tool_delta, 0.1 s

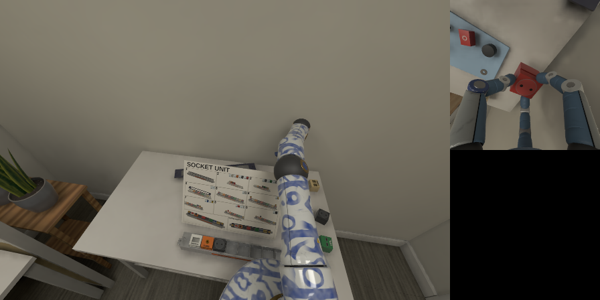R 332 715 646, 1 100 5, 12 -5 99, 42, tips 0 -26 146, 26 15 146, -26 15 147. Base. Camera 812, 0 69 73, 100 0 0

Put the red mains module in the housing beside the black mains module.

R500498498500500500485t500505499i489496497m511496497 B468498502
